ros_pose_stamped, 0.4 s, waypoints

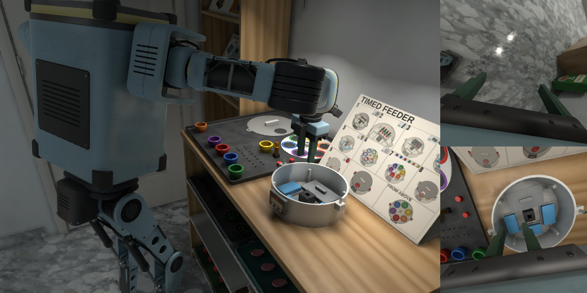R 288 -521 942, -1 0 -100, -46 -89 1, 36. L -16 321 458, -62 17 -76, -26 87 41, 110. Base. Camera -585 -829 1454, 71 52 -47, 58 -81 -1
right_pose: {position: {x: 0.2877, y: -0.5208, z: 0.9422}, orientation: {x: 0.971, y: -0.238, z: -0.005, w: 0.002}}
right_gripper: {position: 0.0362}
left_pose: {position: {x: -0.0162, y: 0.3208, z: 0.4582}, orientation: {x: 0.196, y: -0.918, z: -0.158, w: 0.305}}
left_gripper: {position: 0.1100}
base: {forward: 0.0000, left: 0.0000, turn_left: 0.000}

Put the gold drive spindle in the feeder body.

right_pose: {position: {x: 0.3572, y: -0.4464, z: 0.9348}, orientation: {x: 0.968, y: -0.251, z: -0.007, w: 0.003}}
right_gripper: {position: 0.0312}
left_pose: {position: {x: -0.0168, y: 0.3209, z: 0.4579}, orientation: {x: 0.196, y: -0.918, z: -0.158, w: 0.306}}
base: {forward: -0.0001, left: 0.0000, turn_left: 0.000}
